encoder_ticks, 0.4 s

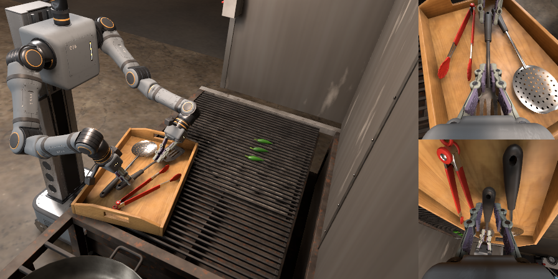R joints 27 35 92 59 -101 -71, 560 -311 51, 24 39 -89, -96 21 -17, 25. L joints 58 -19 32 43 -88 93, 600 -150 46, -17 -77 -61, -98 22 0, 8. Torso joints 676. Camera 1083 -987 869, -26 76 -59, 91 40 11
2352,2448,3093,2720,894,1241,25,2710,1835,2417,2533,1041,3111,8,676

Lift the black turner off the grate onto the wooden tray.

2335,2442,3087,2707,911,1227,38,2713,1838,2383,2535,1067,3092,28,676
